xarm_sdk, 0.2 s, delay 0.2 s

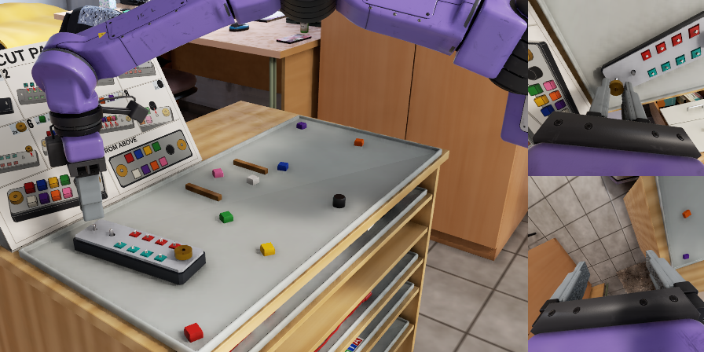R 501 -159 228, 0 0 -100, 0 100 0, 94. L 472 678 71, 0 0 -100, -97 26 0, 23. Base. Camera -256 939 469, 70 -57 -43, -63 -77 -1
right.set_servo_cartesian([500.6, -159.1, 227.7, 180.0, -0.1, 180.0])
right.set_gripper_position(850)
left.set_servo_cartesian([471.6, 678.0, 70.9, -180.0, 0.0, -105.1])
left.set_gripper_position(211)
base.move(0.0, 0.0, 0.0)

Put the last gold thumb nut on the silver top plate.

right.set_servo_cartesian([500.2, -159.6, 227.6, 180.0, -0.1, 180.0])
left.set_servo_cartesian([471.2, 677.4, 63.0, -179.8, 0.1, -104.7])
left.set_gripper_position(3)
